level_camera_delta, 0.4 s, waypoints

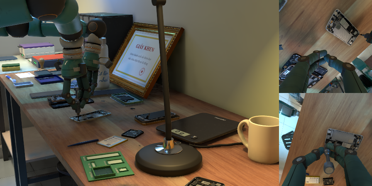R -206 327 1167, 1 100 0, 57 -1 82, 4, tips 0 -11 145, 12 10 146, -12 11 145. L -202 334 1324, -20 95 -24, -33 -29 -90, 0, tips 0 4 144, 12 -4 146, -12 -5 146. Base. Camera 391, -1 25 97, 100 2 0

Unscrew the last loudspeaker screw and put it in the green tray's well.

R500502497499408500496t500520490i500484492m500483492 L500501500t500498500i500502500m500501500 B500500500
